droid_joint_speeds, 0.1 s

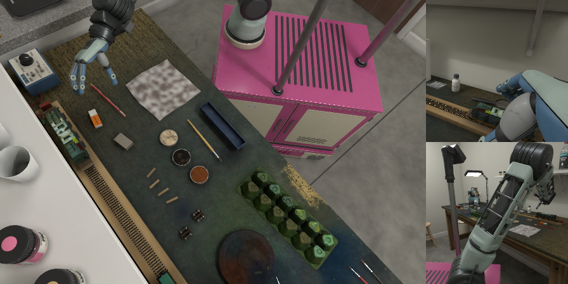R joints -14 27 43 99 94 14 -82, 685 548 168, -24 64 -73, 65 66 36, 81, tips 13 -8 104, 18 86 105, 3 86 105, -11 87 102, -24 86 87. Camera 403 968 803, -5 -43 -90, -99 -9 9

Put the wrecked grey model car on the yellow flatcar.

[0.02, -0.05, 0.01, 0.05, 0.05, 0.02, -0.02, 0.00, 0.000, 0.000, 0.000, 0.000, 0.000, 0.000, 0.000, 0.000, 0.000, 0.000, 0.000, 0.000, 0.000, 0.000, 0.000]
